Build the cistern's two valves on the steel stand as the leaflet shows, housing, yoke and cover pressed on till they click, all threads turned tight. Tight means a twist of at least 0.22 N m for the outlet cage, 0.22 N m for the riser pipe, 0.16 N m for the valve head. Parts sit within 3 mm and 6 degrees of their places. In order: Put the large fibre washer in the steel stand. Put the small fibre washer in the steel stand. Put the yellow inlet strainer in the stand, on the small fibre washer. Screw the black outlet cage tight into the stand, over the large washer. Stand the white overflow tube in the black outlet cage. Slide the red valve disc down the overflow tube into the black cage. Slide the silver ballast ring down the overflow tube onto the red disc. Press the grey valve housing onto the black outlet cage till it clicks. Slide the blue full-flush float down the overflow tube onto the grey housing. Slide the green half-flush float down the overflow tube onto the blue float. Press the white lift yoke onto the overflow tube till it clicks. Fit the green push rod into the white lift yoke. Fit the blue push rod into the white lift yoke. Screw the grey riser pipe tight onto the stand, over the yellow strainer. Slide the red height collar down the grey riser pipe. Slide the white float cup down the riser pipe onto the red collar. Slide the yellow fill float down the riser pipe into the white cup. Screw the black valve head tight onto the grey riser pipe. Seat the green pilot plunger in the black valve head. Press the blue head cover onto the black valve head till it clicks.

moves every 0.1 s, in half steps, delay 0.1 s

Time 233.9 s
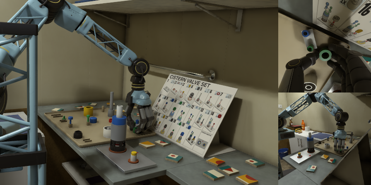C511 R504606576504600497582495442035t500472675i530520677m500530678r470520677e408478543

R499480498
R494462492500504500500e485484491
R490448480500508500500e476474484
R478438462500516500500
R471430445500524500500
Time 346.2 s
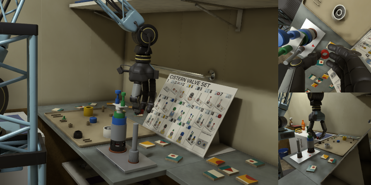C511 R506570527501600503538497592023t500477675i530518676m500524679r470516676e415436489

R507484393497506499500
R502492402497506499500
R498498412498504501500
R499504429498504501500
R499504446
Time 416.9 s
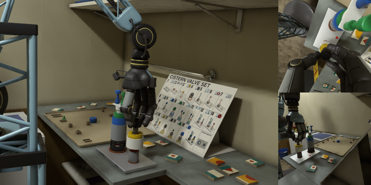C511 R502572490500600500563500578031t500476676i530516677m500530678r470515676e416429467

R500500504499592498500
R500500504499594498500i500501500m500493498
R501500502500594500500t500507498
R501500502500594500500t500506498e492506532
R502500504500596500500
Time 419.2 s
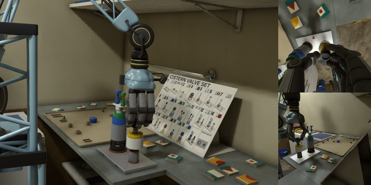C511 R502572491500600500531500405036t500473676i530518677m500532679r470518677e409434487

Rt500494500i500510501m500503500
Rt500497500i500508501m500500499
Rm500498499r500504500
Rm500497500
R500500500500482500500t500499500i500503500m500499500r500503500
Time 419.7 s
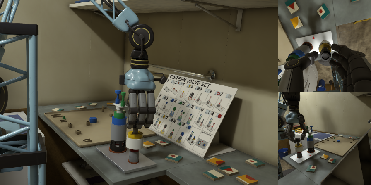C511 R502572491500600500531500405044t500467676i530529678m500535678r470529678e409434487

R501500497500444500500i500502500m500499500
R502500495500412500500m500498500
R500498496500400500500
R499498498500402500500
R500500500500402500500
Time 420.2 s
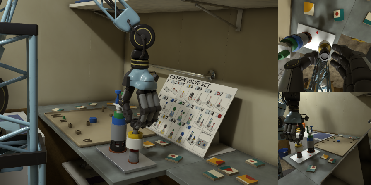C511 R503572490500600500574500433043t500467676i530531678m500532678r470531678e412432480

R501500497500402500500
R500500500500404500500
R498498501501406502500
R500500500501406502500
R502500499500406500500
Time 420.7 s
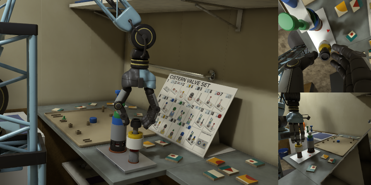C511 R502572490500600500598500520042t500466676i530531678m500532678r470531678e414430472

R499500498500408500500
R500500500500408500500
R500500500500406500500
R502500499500408500500
R500498500500410500500
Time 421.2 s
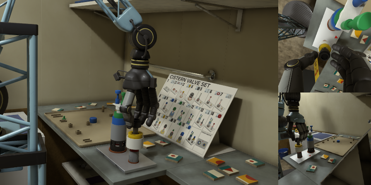C511 R503572490500600500552500586042t500466676i530531678m500532678r470531678e416429467

R502500499500410500500
R503500501501410502500
R502500499501412502500
R502500499500412500500
R501500502500410500500
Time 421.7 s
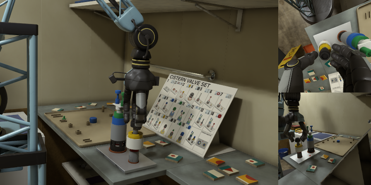C511 R503572490500600500483500599042t500466676i530531678m500532678r470531678e418429464

R502500504500410500500
R502500504500410500500
R502500504500410500500
R502500504500410500500
R502500506500410500500m500499500
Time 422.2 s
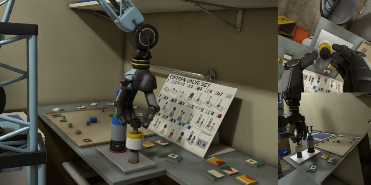C511 R503572491500600500413500550042t500466676i530531678m500532678r470531678e419429462

R499500507500410500500
R497500508500410500500t500502500i500499500r500499500
R497500503500434500500t500505500i500496500m500496500r500496500
R499500503501468502500t500508500i500492500m500493500r500492500
Rt500511500i500490500m500499500r500490500
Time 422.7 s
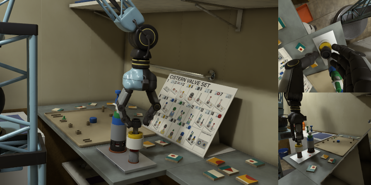C511 R503572492500600500401500483038t500469676i530529678m500530678r470529678e420429461

Rt500506500i500495500m500501500r500490500
Rt500506500i500495500r500495500
Rt500502499i500499499m500497499r500500499
Rt500509497i500496499m500493499r500498499
Rt500512495i500495498m500491498r500496498
Rt500514494i500493498m500491498r500495498
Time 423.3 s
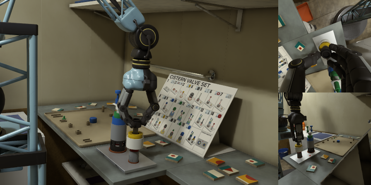C511 R503572493499600500402499482030t500477676i530521678m500530678r470520677e420429461

R499498498t500516493i500493497m500490497r500495498
Rt500517493i500492497m500488497r500495499
Rt500519492i500490497m500487497r500495499
Rt500522491i500490497m500485496r500495499
R499498498499510498500
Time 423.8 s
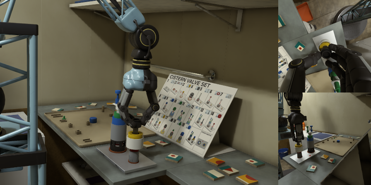C511 R503572493499600500402499482027t500479675i530520677m500529678r470514675e421429461

R503498497499544498500t500523490i500488496m500484495r500497499
R504498494499576498500m500483495
R504498494500592500500
R503498492500594500500
R503498492500594500500
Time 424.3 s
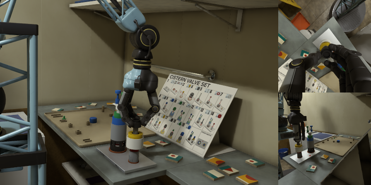C511 R504572492500600500403500525026t500480675i530520677m500529678r470509674e420429462

R501498491499596498500
R499498492499596498500
R499498492499594498500
R497498493500594500500
R495496493500594500500
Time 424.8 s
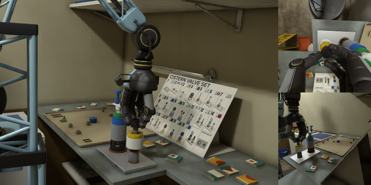C511 R505572490500600500453500588026t500480675i530520677m500529678r470509674e420429464

R495498493498594501500
R493498494497594499500
R492496497497594499500
R492496497500594500500
R493498499500594500500
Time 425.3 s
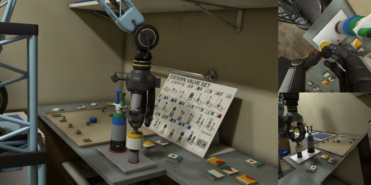C511 R504572488500600500533500594027t500480675i530520677m500530678r470509674e417429466

R491496499500594500500
R492496501498592501500
R493496503498590501500
R493496503498592501500
R493496505500592500500
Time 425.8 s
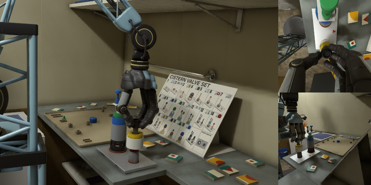C511 R502572488500600500591500541027t500480675i530520677m500529678r470509674e415430469

R494496507500594500500
R496496506500594500500e485504526
R496496506500590500500
R499496507500576500500
R500496504500564500500t500521491m500482495
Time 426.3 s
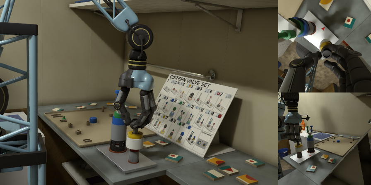C511 R500572489500600500592500462026t500480675i530520677m500530678r470509674e412430474

R500496504500556500500
R500496504500556500500
R502496504500556500500
R502496506500556500500
R502496504500556500500
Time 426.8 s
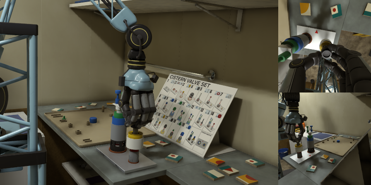C511 R500572490500600500561500421027t500480675i530519677m500530678r470509674e409432480

R501496502500552500500i500491497m500481494
R500496500500534500500
Rt500519492i500493497r500501500
hold
Rt500518492i500494497m500481494
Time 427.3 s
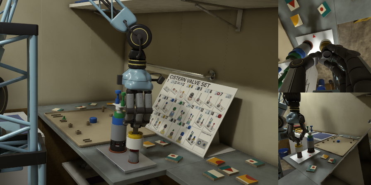C511 R500572491500600500531500405027t500480675i530517677m500531679r470509674e408433485

hold
R499496498500514500500
R500496500500532500500
R500498500500534500500
R499498498500520500500
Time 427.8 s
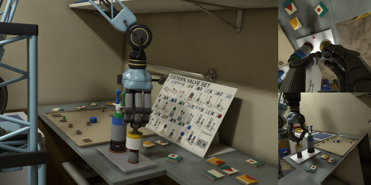C511 R501572492500600500519500402028t500481675i530515677m500532679r470510674e408434487

Rt500518492i500496499m500478493
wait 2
Rt500514495i500498499m500484496
Rt500504499i500499500m500495499
Rt500499500i500501500m500501500
Rr500501500
Rt500499499i500502499m500501500r500502500
R497498497
Rt500498500i500505500m500503500r500504501
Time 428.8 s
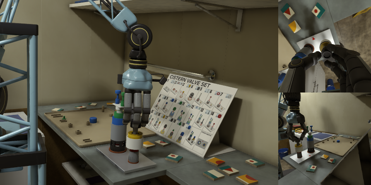C511 R501572492500600500514500401033t500478675i530515677m500534679r470511674e408435489

Rt500491500i500513501m500506499r500512502
Rt500487500i500519501m500507499r500517503
Rt500489500i500517501m500504499r500515503
Rt500494501i500507501m500501500r500510502
Rt500499501i500500501m500498500r500505501
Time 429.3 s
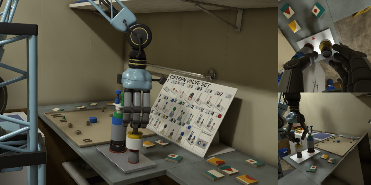C511 R500572491500600500514500401050t500466675i530534678m500540678r470527677e407434488

Rm500497500r500503500
Ri500498500m500496500r500502500
hold
Rm500497500
Rm500497500
Rm500497500
R500494500m500497500
R500484500t500501500m500499500
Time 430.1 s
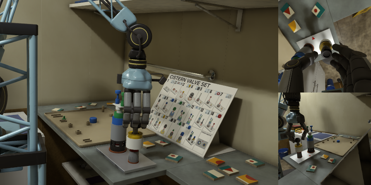C511 R500572491500600500514500401044t500466676i530532678m500534678r470531678e407434488

R500466500t500505500i500496500m500497500r500497500
R498448501t500508500i500492500m500494500r500493500
R489442500500496500500t500511500i500490500m500491500r500490500
R476450499500488500500t500506500i500495500m500489500r500495500
R467462499500484500500t500505500i500495500m500495500r500496500
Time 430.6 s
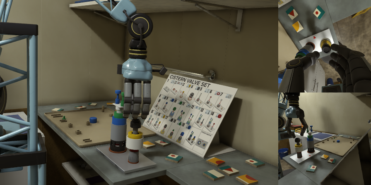C511 R500564491500600500514500401035t500471676i530527678m500529678r470527678e403431481

R464476502498482501500i500496500m500495500r500496500e480478420
R466486506498484501500t500505498i500497499m500499499r500498499e492480414
R466492508498484501500t500501500i500499500m500499500r500500501e503484403
R466492506498484501500m500499500r500499500e515486390
R462494512500480500500i500499500
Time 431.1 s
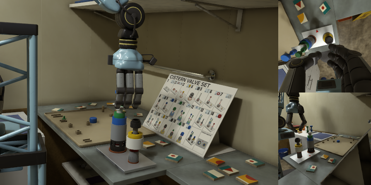C511 R492557492500600499528499404019t500479675i530520678m500521678r470521677e399426459

R455498521500476500500i500499500r500498500e524496392
R445502529498474501500m500499500e516502420
R434508545498470501500e505502459
R426514561500464500500e500500489
R422524574500462500500e494498522
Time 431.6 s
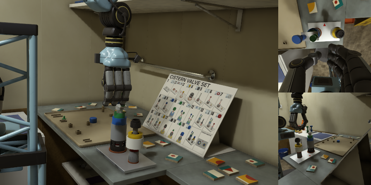C511 R479556498501600498549498413019t500478676i530520678m500520678r470520678e404425436

R424528582498462501500e488498548
R430532586498462501500
R434532590500460500500
R438534591502460499500
R442532589503462501500
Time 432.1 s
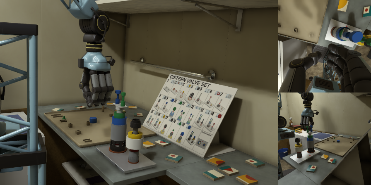C511 R460564518503600497575496434019t500478676i530520678m500520678r470520678e399425449

R446532590501462502500
R451532590500460500500
R453534591502460499500
R455534590503460501500
R456534588503460501500
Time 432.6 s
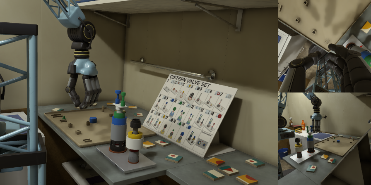C511 R447571538504600497592495461018t500478676i530520678m500520678r470520678e389428473

R456534592502460499500
R456534592502460499500
R456534592502460499500
R456536592503460501500
R457534594503460501500
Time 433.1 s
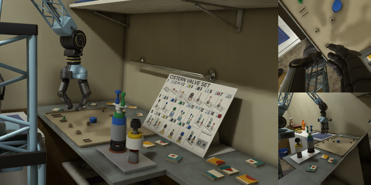C511 R434581563505600499600495498018t500478676i530520678m500520678r470520678e382435492

R457536594502460499500
R457536594502462499500
R457536594504462498500
R457534594504460500500
R461532588503462501500
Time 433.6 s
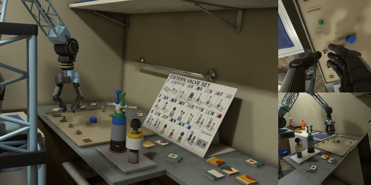C511 R422590586506600501594494532018t500478676i530520678m500520678r470520678e379445508

R464530580503466501500
R469526567502472499500
R475520554502476499500
R486514538503484501500
R493508525503490501500
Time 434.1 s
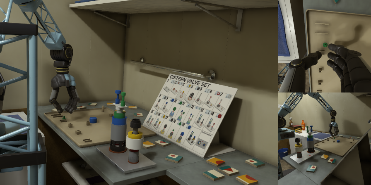C511 R413597605506600503582494558018t500478676i530520678m500520678r470520678e378453520

R496502512
R497500503502498499500
hold
hold
R500500500
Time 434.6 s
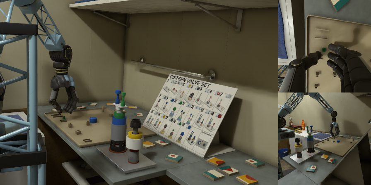C511 R411598608506600504579493561018t500478676i530520678m500520678r470520678e378455522

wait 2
R500508500
R502518499
R502528499
R502532499
R499526498
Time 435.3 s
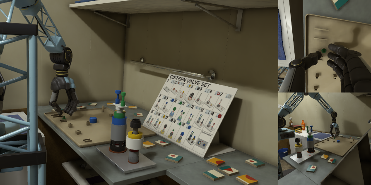C511 R412601608506600504579493561018t500478676i530520678m500520678r470520678e378456523

R500516500
R500506500
hold
hold
hold
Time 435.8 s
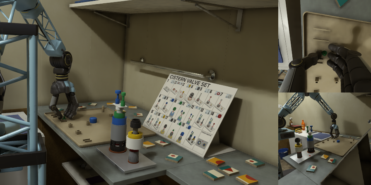C511 R412605608506600504579493561018t500478676i530520678m500520678r470520678e378458525

Rt500504500i500497500m500497500r500496500
Rt500506500i500495500m500495500r500495500
Rr500495500
Rt500506500i500495500m500495500r500495500
Rt500506500i500495500m500495500r500495500
Rt500505500i500495500m500495500r500495500
Rt500500499i500495500m500500499r500495500
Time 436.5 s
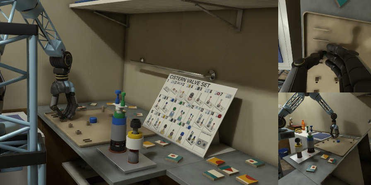C511 R412605608506600504579493561007t500484676i530514678m500514678r470514678e378458525

Ri500495500m500500499r500495500
Rt500504499i500500499m500497499r500499500
Rt500508498i500500499m500495499r500499499
Rt500510497i500499499m500494499r500499498
Rm500493498
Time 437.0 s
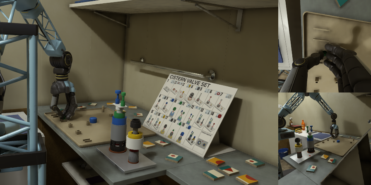C511 R412605608506600504579493561005t500487676i530509677m500514678r470508678e378458525

Rm500492497r500499499
Rm500491497
hold
hold
R500492500
R503480497
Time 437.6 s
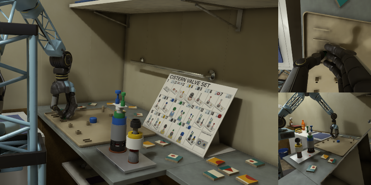C511 R412605608506600504579493561003t500489676i530507677m500515679r470507676e378458525

R515464489
R529452477
R551448461
R568452446500502500500
R580456436
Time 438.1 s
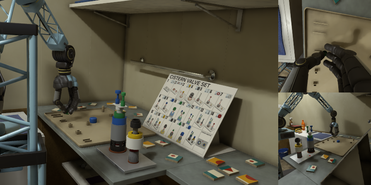C511 R417596604506600505579493561003t500489676i530507677m500515679r470507676e381452519

R583458433498502501500
R585460434498502501500
R585462434498504501500
R584462432
R584460432
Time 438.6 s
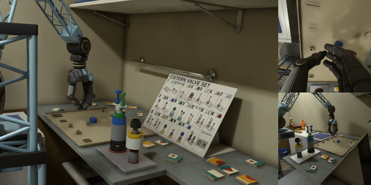C511 R438586588505600504580493559003t500489675i530507677m500515679r470507676e391443507

R584460432499502498500t500505498m500490496
R583462435500504500500
R583464433
R584464432498504501500
R584464432
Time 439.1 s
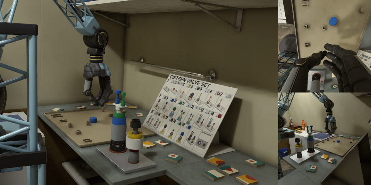C511 R460576571505600505581493558003t500489676i530507677m500515679r470507676e399437496

R584464430499504498500
R584464430
R581464429
R580466428498502501500
R580466426498504501500
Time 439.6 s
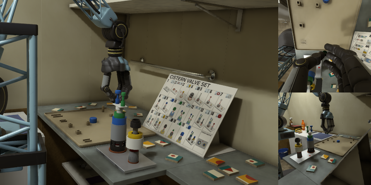C511 R481567553506600505583493556003t500489676i530507677m500515679r470507676e406434486

R578468422
R574472417499502498500
R567476411499502498500
R558480406500504500500
R546490398498504501500
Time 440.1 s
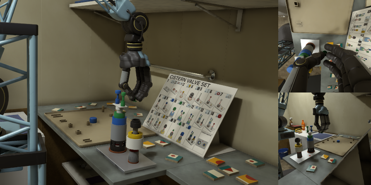C511 R499560536506600504584493554003t500489676i530507677m500515679r470507676e411432479

R533498393497504499500
R517508389499504498500
R506512389499504498500
R498518397500504500500
R495518411498504501500
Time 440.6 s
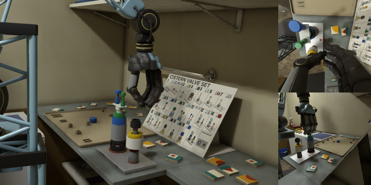C511 R509559506506600504586493551003t500489676i530507677m500515679r470507676e413429469

R493516425498504501500
R491512443
R495508461
R498504479498502501500
R501502491
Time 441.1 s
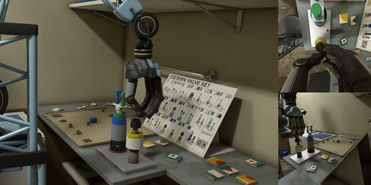C511 R507563489506600504587493549003t500489676i530507677m500515679r470507676e412428462

R498502496
R498500496
Rm500489495
R500500500
hold
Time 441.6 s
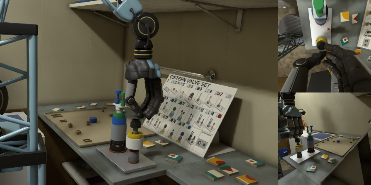C511 R507563487506600503587494548003t500489676i530507677m500515679r470507676e412428462

hold
hold
hold
R494500502501500497500
R488500507502500495500
R477500512505500491500
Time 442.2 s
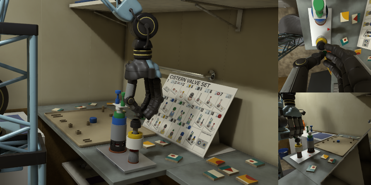C511 R507563488507600504587492548003t500488676i530507677m500515678r470507676e411427461

R471502514504500490500
R476506510502500490500
R486508508502500495500
R495508504
R498508501
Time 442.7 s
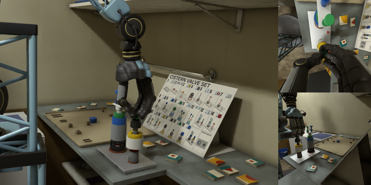C511 R502565490513599506587485548003t500488676i530507677m500515678r470507676e406426454

R500506500
R500506500
hold
hold
R500500500
R500496500
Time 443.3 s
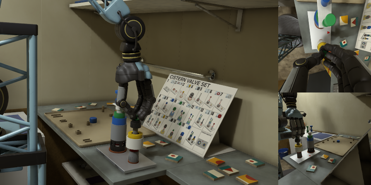C511 R502566490513599506587485548003t500488676i530507677m500515678r470507676e407426455

R500494500
R500494500
R500496500
hold
hold
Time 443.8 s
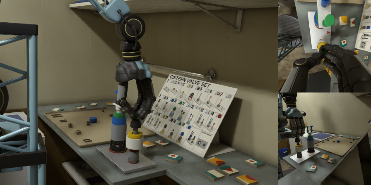C511 R502565490513599506587485548003t500488676i530507677m500515678r470507676e406426454

hold
R500502500
R500504500
R500506500
R500506500
hold
